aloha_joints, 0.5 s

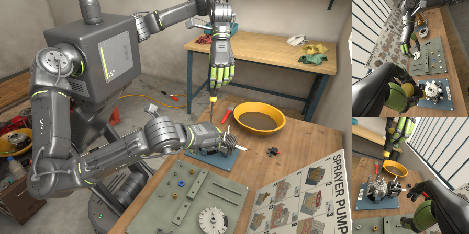R joints 42 42 -30 102 87 -69 -18, 491 -133 1007, -1 34 -94, 54 80 28, 45, tips 15 16 124, 24 77 125, 6 77 125, -10 41 66, -22 39 59. L joints 111 44 -97 108 108 -57 -2, 443 77 1106, -4 2 -100, -43 90 3, 23, tips 15 -26 124, 22 -62 126, 5 -66 126, -13 -56 122, -28 -59 109. Torso joints 447. Base. Camera 645 -598 1476, -37 71 -60, 89 45 -2
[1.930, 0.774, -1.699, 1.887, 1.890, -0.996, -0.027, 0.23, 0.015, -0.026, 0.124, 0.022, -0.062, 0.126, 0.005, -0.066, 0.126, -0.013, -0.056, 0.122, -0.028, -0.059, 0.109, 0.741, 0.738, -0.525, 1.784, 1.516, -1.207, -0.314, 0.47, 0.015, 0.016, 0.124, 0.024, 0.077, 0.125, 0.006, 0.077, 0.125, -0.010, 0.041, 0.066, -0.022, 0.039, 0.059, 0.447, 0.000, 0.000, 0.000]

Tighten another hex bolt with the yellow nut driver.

[1.917, 0.771, -1.680, 1.864, 1.925, -1.017, -0.097, 0.08, 0.017, -0.053, 0.114, 0.021, -0.046, 0.119, 0.005, -0.053, 0.120, -0.013, -0.057, 0.122, -0.028, -0.059, 0.109, 0.742, 0.738, -0.524, 1.785, 1.516, -1.207, -0.314, 0.47, 0.015, 0.016, 0.124, 0.024, 0.077, 0.125, 0.006, 0.077, 0.125, -0.010, 0.041, 0.066, -0.021, 0.039, 0.059, 0.447, 0.000, 0.000, 0.000]
